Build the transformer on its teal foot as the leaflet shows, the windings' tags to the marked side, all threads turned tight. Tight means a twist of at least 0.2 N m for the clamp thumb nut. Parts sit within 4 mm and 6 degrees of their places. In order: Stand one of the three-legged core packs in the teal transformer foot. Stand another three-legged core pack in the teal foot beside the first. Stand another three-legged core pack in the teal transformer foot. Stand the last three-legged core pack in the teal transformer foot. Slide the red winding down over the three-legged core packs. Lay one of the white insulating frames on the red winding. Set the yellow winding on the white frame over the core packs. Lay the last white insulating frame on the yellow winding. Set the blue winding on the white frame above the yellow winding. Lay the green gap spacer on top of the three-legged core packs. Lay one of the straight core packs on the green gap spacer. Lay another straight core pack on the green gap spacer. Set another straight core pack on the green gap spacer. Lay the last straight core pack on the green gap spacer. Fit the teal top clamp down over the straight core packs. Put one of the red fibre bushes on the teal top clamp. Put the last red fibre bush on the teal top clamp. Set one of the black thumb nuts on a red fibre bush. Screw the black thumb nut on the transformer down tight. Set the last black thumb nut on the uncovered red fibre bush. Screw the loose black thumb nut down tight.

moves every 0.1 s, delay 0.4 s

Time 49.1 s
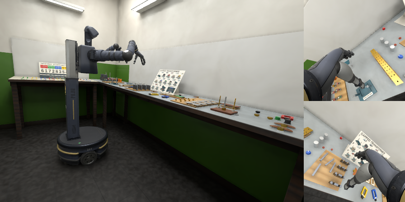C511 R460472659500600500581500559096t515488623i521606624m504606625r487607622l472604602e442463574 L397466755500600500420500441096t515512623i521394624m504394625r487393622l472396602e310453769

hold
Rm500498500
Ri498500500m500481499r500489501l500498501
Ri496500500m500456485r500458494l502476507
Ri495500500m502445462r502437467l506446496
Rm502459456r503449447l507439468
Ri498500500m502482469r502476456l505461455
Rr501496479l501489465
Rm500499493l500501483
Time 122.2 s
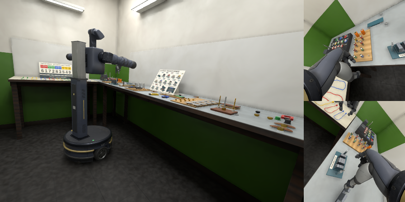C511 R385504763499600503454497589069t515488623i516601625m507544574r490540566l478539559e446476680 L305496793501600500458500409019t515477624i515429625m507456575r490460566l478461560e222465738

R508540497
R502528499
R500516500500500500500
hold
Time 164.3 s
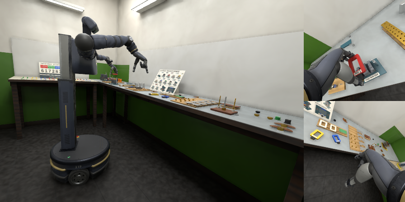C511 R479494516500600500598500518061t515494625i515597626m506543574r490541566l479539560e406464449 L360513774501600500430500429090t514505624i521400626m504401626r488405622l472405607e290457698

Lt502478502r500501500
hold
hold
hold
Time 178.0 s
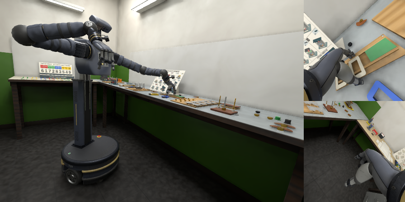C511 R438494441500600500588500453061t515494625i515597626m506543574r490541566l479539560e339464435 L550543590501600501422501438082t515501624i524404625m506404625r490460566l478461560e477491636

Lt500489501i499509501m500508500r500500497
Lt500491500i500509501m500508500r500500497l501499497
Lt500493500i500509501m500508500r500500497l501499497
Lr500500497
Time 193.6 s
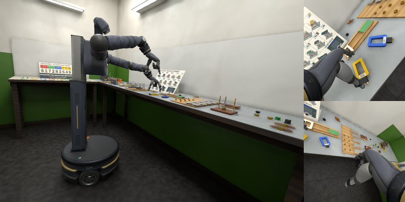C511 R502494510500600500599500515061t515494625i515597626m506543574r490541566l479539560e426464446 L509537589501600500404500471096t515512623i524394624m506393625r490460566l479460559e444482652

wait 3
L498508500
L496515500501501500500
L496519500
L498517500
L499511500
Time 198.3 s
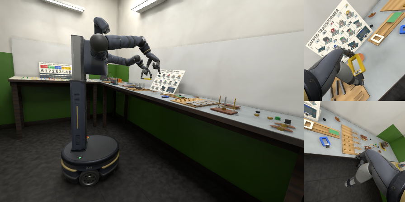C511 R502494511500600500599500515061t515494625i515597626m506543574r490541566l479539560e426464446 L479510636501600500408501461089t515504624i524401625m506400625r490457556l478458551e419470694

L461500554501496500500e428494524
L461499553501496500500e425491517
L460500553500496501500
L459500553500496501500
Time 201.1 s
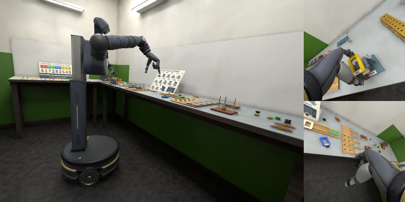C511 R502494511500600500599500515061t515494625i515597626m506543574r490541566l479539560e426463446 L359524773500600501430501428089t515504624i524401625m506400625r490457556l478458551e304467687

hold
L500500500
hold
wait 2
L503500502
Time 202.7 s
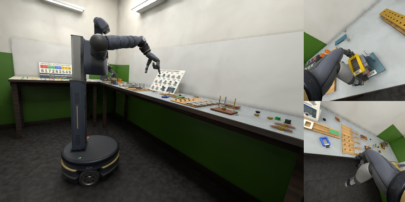C511 R502494510500600500599500515061t515494625i515597626m506543574r490541566l479539560e426463446 L361529774501600501430502429089t515504624i524401625m506400625r490457556l478458551e306469688

L500511500t501483501i499510501m500508500
L500506499t500494501i500503501m500503500
Lt500501500i500499500m500499500
Lt500502500i500497500m500498500
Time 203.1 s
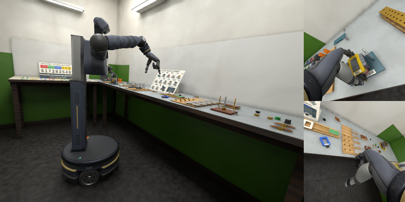C511 R502494511500600500599500515061t515494625i515597626m506543574r490541566l479539560e426463446 L361534774501600500430501429089t515504624i524401625m506400625r490457556l478458551e306470689

L500500500t500503500i500497500m500497500
Lt500503500i500497500m500496500
Lt500505499i500497499m500496500r500502504l500501504
Lt500503499r500501504l500501503
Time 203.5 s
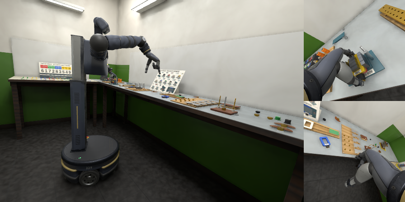C511 R502494510500600500599500515061t515494625i515597626m506543574r490541566l479539560e426463446 L361535774501600501430501429093t515507624i524399625m506399625r490457556l478458551e306471689

Lr500502507l501502506
Ll500500503
Lr500500504l500500503
Li500496499r500500502l500500502
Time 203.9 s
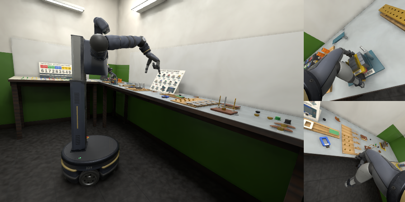C511 R502494510500600500599500515061t515494625i515597626m506543574r490541566l479539560e426463446 L361535774501600500430501429096t515511623i524397625m507395625r490459559l478459554e306471689

Li500495498r500500502
hold
Li500498499r500500502l501500501
Lr500500501
Ll501501501
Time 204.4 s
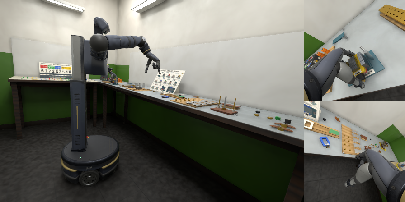C511 R502494510500600500599500515061t515494625i515597626m506543574r490541566l479539560e426463446 L361535774501600500430501429096t515512623i524397625m507394625r490460565l478460559e306471689

hold
Li500496499
hold
Li500496498
Li500498499
Li500499500
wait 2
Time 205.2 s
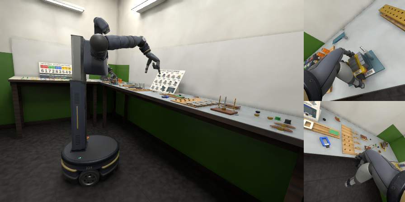C511 R502494510500600500599500515061t515494625i515597626m506543574r490541566l479539560e426463446 L361535774501600500430501429096t515512623i523395625m507394625r490460566l479461560e306471689

hold
hold
hold
hold
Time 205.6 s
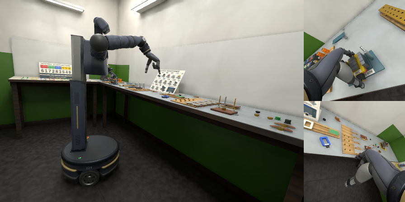C511 R502494510500600500599500515061t515494625i515597626m506543574r490541566l479539560e426463446 L361535774501600500430501429096t515512623i523395624m507394625r490460566l479461560e306471689

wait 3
L500493500
L500484500
L500470500
L501458499
L506449494
L514447487t500494502i500506501m500504500
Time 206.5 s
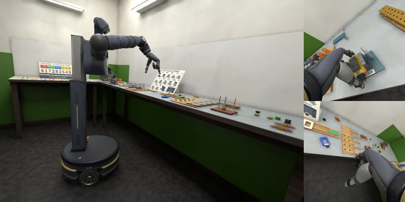C511 R502494510500600500599500515061t515494625i515597626m506543574r490541566l479539560e426463446 L361532774501600500430501429096t515512623i523395624m507394625r490460566l479461560e306470689

L528457476m500505500e496486495
L540471466t500495501m500505500e497489496
L547485460t500496501m500501500e499490498
L549494458500499500500t500490501i500504501m500503500r500500498l500499498e502489501
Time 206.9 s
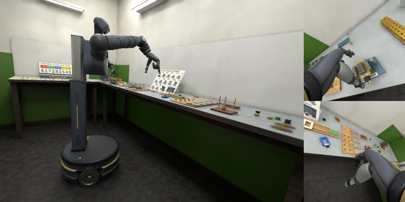C511 R502494510500600500599500515061t515494625i515597626m506543574r490541566l479539560e426463446 L363512771501600501430501429096t515511623i523396625m507395625r490460566l479461560e304463687

L550499457t500498500i500502500m500502500r499500500l500499500e505492505
L550500456t500493501i500505501m500505500r500500498l500500499e511495511
L550500456499500500500t500506499i500498499m500499500r500500501l500500501e514498515
L550501456m500499500
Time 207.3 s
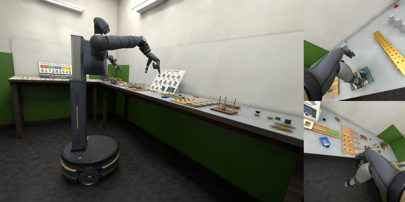C511 R502494510500600500599500515061t515494625i515597626m506543574r490541566l479539560e426464446 L382504755500600501430501428088t515503625i523401626m506400625r490460566l479461559e304458686

L550500457l500500501
L550500457
L550500457
L550500457499499500500
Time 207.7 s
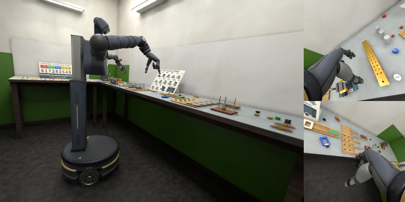C511 R502494510500600500599500515061t515494625i515597626m506543574r490541566l479539560e426464446 L403503736500600501430501428087t515503625i523402625m506401625r490460566l479461559e310457692

L550500456
L550500456
L550500456
L550500457
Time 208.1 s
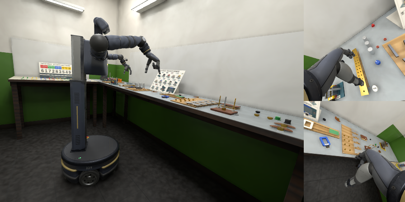C511 R502494510500600500599500515061t515494625i515597626m506543574r490541566l479539560e426464446 L424503717500600500431500428090t515505625i523401625m506401625r490460566l479461560e326459704

L550500457e576516509
L550500456e577511501
L550500455500500500500e576508494
L550500455
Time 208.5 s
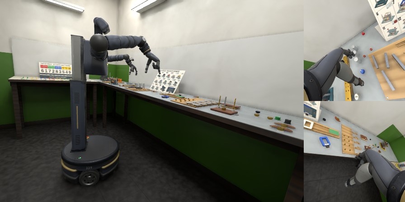C511 R502494510500600500599500515061t515494625i515597626m506543574r490541566l479539560e426464446 L446504698500600500431500427090t515506625i523401625m506401625r490460566l479461560e355466714

L550499456
L550499456
L549500456
L549500456500499500500e558499464
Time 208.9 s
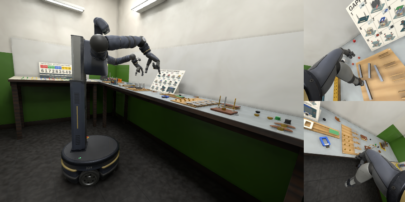C511 R502494510500600500599500515061t515494625i515597626m506543574r490541566l479539560e426464446 L467504679500600500431500427090t515506625i523401625m506401625r490460566l479461560e388470711

L549500456e553495461
L550500456
L550500456
L549500457
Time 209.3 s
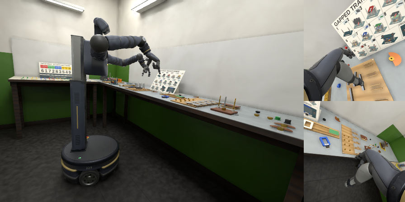C511 R502494510500600500599500515061t515494625i515597626m506543574r490541566l479539560e426464446 L488503660499600500432499427090t515506625i523401625m506401625r490460566l479461560e415472698

L544500461
L538499466
L527500476e515493469
L517500486
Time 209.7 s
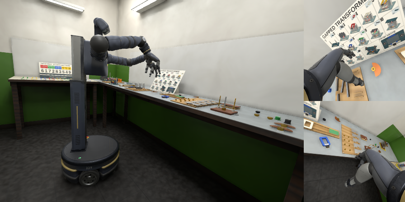C511 R502494510500600500599500515061t515494625i515597626m506543574r490541566l479539560e426465446 L509503641498600500432499426090t515506625i523401625m506401625r490460566l479461560e434470677

L508500495
L502500499499500499500
hold
hold
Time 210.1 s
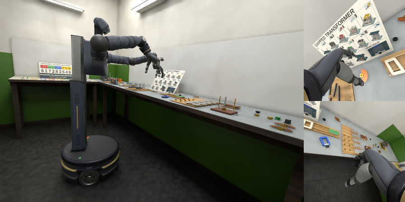C511 R502494510500600500599500515061t515494625i515597626m506543574r490541566l479539560e426464446 L522503630499600500432499426090t515506625i523401625m506401625r490460566l479461560e442467662

hold
B501500499
B505500489
B512500472
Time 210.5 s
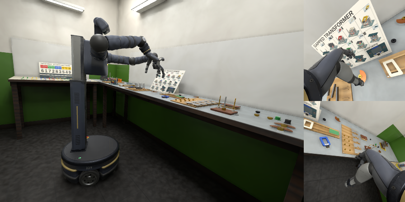C511 R502494510500600500599500515061t515494625i515597626m506543574r490541566l479539560e426464446 L522503629500600499432499426090t515506625i523401625m506401625r490460566l479461560e443467662

R501501499 L501501499 B519499456
R502502497 L502501497 B522499451
L502501497 B519499458
B512500475
L497498503
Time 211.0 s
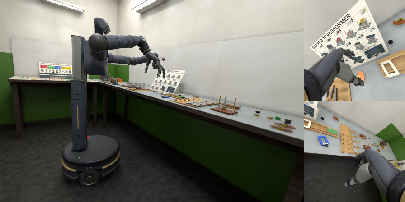C511 R501493502501600500600499508061t515494625i515597626m506543574r490541566l479539560e421464443 L530503620500600499427499432090t515506625i523401625m506401625r490460566l479461560e453467657

R497497504
hold
hold
hold
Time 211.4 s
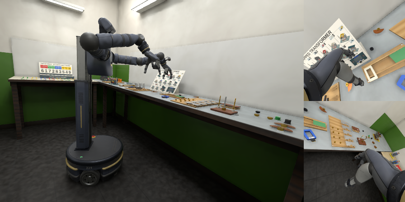C511 R501494491500600500600500499061t515494625i515597626m506543574r490541566l479539560e415464440 L540504605499600500421499438090t515506625i523401625m506401625r490460566l479461560e466467650

hold
hold
hold
L500500501
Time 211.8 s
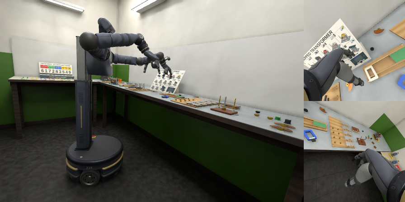C511 R500494492500600500600500499061t515494625i515597626m506543574r490541566l479539560e416464440 L539503607500600499422499438090t515506625i523401625m506401625r490460566l479461560e465467651

hold
L499504499
L496510497
L495524497501500499500
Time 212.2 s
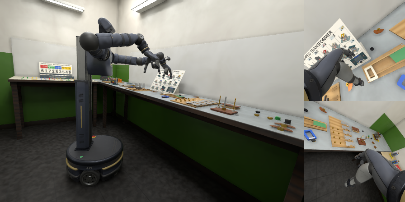C511 R500494492500600500600500499061t515494625i515597626m506543574r490541566l479539560e416464440 L539503607500600499422499438090t515506625i523401625m506401625r490460566l479461560e465467651

L497541498
L498553498
L499556499e496528499
L499548499e496521499
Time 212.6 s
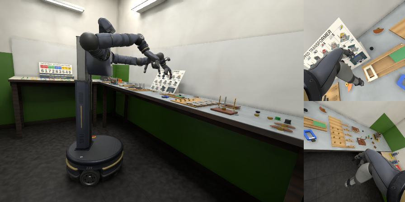C511 R500494492500600500600500499061t515494625i515597626m506543574r490541566l479539560e416464440 L538506606500600499422500438090t515506625i523401625m506401625r490460566l479461560e465470651

L499532500
L500517500
hold
L500501500
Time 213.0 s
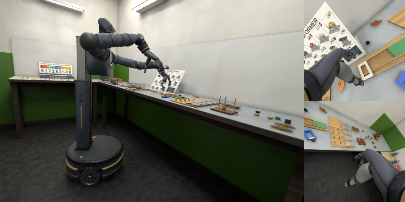C511 R500494492500600500600500499061t515494625i515597626m506543574r490541566l479539560e416464440 L537531605500600500422500438090t515506625i523401625m506401625r490460566l479461560e463482651

hold
hold
hold
hold
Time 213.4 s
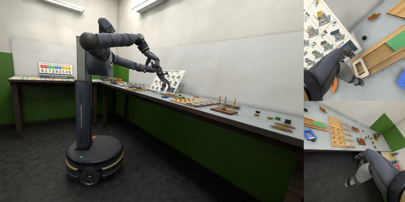C511 R500494492500600500600500499061t515494625i515597626m506543574r490541566l479539560e416464440 L537535605500600500422500438090t515506625i523401625m506401625r490460566l479461560e463484650

hold
L500507501
L500514501
L500518501
L500516500500500499500
L500510500
hold
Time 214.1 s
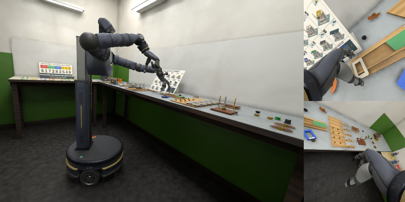C511 R500494492500600500600500499061t515494625i515597626m506543574r490541566l479539560e416464440 L537538606500600500422500438090t515506625i523401625m506401625r490460566l479461560e463485650

hold
Lt500497500i500506500m500504500
L500500500t500496500m500505500
Lt500496500i500503500m500505500
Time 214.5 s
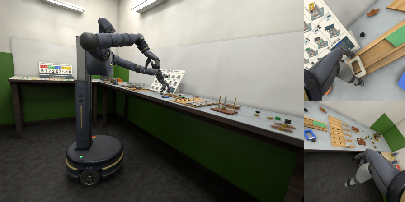C511 R500494492500600500600500499061t515494625i515597626m506543574r490541566l479539560e416464440 L537542606501600500422501438088t515505625i523403625m506402625r490460566l479461560e462488650

Lt500496500i500500501m500499500
Lt500496500
Lt501500500i500503500m500501500
Lt500497500i500507500m500505500r500500499l500500499
Lt500492501i500509501m500507500r500500497l500500497
Lt500489501i500509501m500508500l501500497
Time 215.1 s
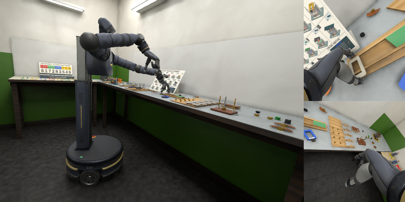C511 R500494492500600500600500499061t515494625i515597626m506543574r490541566l479539560e416464440 L537543606501600500422501438081t515499625i523403625m506403625r490460566l479461560e462488650

Lr500500497l501499497
Lt500492500i499509501m500508500r500500497l501499498
Lt500493500l500500498
Lr500500497l500500498
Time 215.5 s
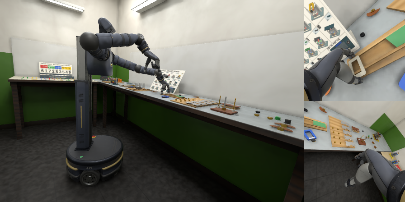C511 R501494492500600500600500499061t515494625i515597626m506543574r490541566l479539560e416464440 L538543606501600500422501438074t515495625i524406625m507406625r490460564l478461558e462488650

Li500509500l500500498
Lr500499497l500499498
L498499498l500499498
L498496498r500499498l500499498
L498490498
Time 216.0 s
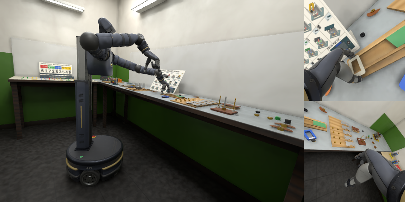C511 R501494492500600500600500499061t515494625i515597626m506543574r490541566l479539560e416464440 L538543606501600500422501438071t515493625i524407626m507406625r490460560l479460554e462488650

L498479499
L500467501t501490500r499499499l500499499e504482504
L501452501e505474504
L499442503e504471506
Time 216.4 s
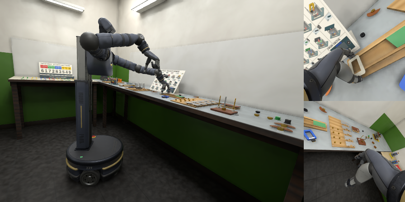C511 R501494492500600500600500499061t515494625i515597626m506543574r490541566l479539560e416464440 L538541606501600500422501438071t515494625i524408625m507407625r490459557l478459552e462487650

L492441510e501473513
L484448519e496476524
L474462532e488484539
L465476543500501501500e480493550
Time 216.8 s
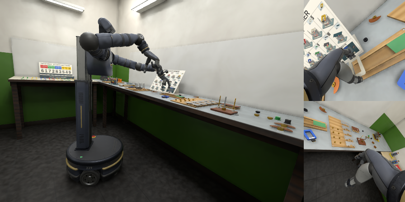C511 R500494492500600500600500499061t515494625i515597626m506543574r490541566l479539560e416464440 L537525606501600500422501438071t515495625i524409625m507409625r490458556l478458551e464477652

L459489550t500493500m500503500r500499499e472500556
L457497552t500496500i499504501m500502500e466502556
L457501551t500498500i500503500r500500501l501501501
L457501551500501501500t500499500m500501500r500501502l501501502
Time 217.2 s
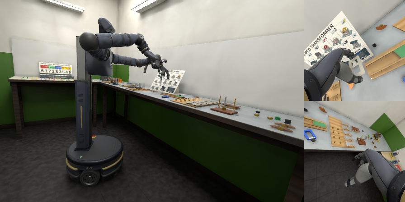C511 R500494492500600500600500499061t515494625i515597626m506543574r490541566l479539560e416464440 L527505618502600500421501438070t515494625i524410625m507409625r490458556l478458551e459470668

L457501551i500502500r500501503l501501503
L457501551t500499500r500501503l500501503
L457502551t500499500r500500503e442496539
L457501550t501500500r500500503l500501502
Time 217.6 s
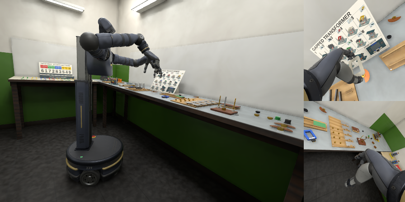C511 R500494492500600500600500499061t515494625i515597626m506543574r490541566l479539560e416464440 L511504638502600500421501439071t515495625i524410625m507409626r490458556l478458551e443472691

L457500550500501501500i500501500l501501502
L457500550m499500500r500501502l501501502
L457500551t500499500
L457500551500500501500l500500501
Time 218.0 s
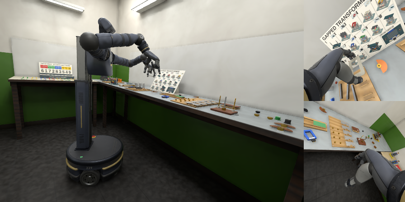C511 R500494492500600500600500499061t515494625i515597626m506543574r490541566l479539560e416464440 L493504660501600500421501439072t515497625i524410625m507409626r490459560l478460554e418471708

L457500550r500500501
L458500550
L458500551e429486486
L457500551500500500500l501500501
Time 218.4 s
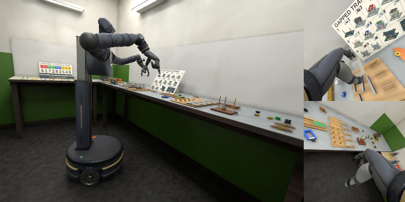C511 R500494492500600500600500499061t515494625i515597626m506543574r490541566l479539560e416464440 L475504682501600500420501440073t516497625i524410625m506409626r490459563l479461557e386466716

L457500551500501500500t499500500r500500501
L457500550
L458500550
L458500550t500498500e467497478
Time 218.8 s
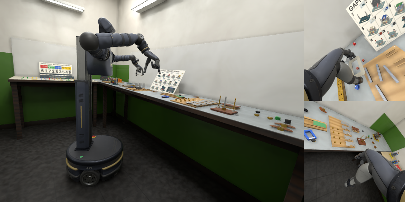C511 R500494492500600500600500499061t515494625i515597626m506543574r490541566l479539560e416464440 L457504703500600500420500440073t516497625i524410625m506409626r490459563l478461557e356460710

L457500551t500497500m501501500e474501481
L457500551500501501500i500502500r500500499l500500499e480504485
L457500550t500498500
L458500550t500499500i500501500
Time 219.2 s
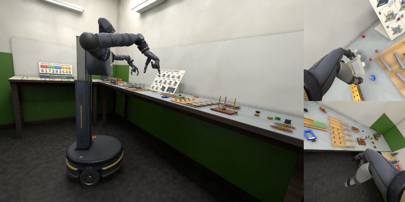C511 R500494492500600500600500499061t515494625i515597626m506543574r490541566l479539560e416464440 L437504728500600500419500441073t515498625i524410625m506409626r490459564l479461558e337456700

L458500550
L458500549500501500500
L462500545
L468500539t500499500r500500501l500500501
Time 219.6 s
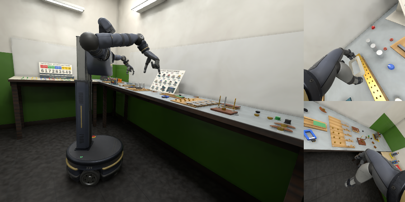C511 R500494492500600500600500499061t515494625i515597626m506543574r490541566l479539560e416464440 L418504750500600499419499442072t515497624i524410625m507409626r490459563l479461557e330458695

L477500528
L486500516
L493500507
Lt500499500
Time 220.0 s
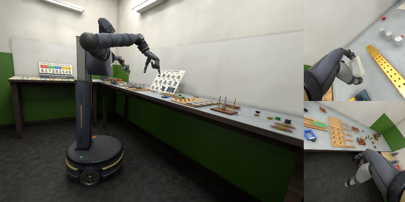C511 R500494492500600500600500499061t515494625i515597626m506543574r490541566l479539560e416464440 L404504767500600499418499442072t515497624i524410625m507409626r490459563l479461557e331461696

hold
hold
B500500505
B500500519
